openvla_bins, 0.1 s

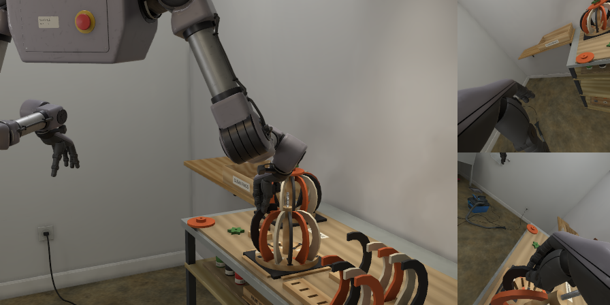R 98 159 1652, -5 96 26, -42 -26 87, 1, tips 15 38 124, 21 56 125, 5 54 125, -12 43 55, -28 40 51. L -524 52 1826, 0 98 21, -29 21 -93, 96, tips 15 12 123, 26 -105 124, 5 -106 125, -16 -106 122, -40 -102 103. Base. Camera 697, 0 -98 -21

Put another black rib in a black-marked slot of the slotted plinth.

128 130 129 128 128 128 0 128 128 128 128 128 128 128 128 128 128 128 128 128 128 128 128 128 128 128 128 128 255 128 128 128 128 128 128 128 128 128 128 128 128 128 128 128 128 128 128
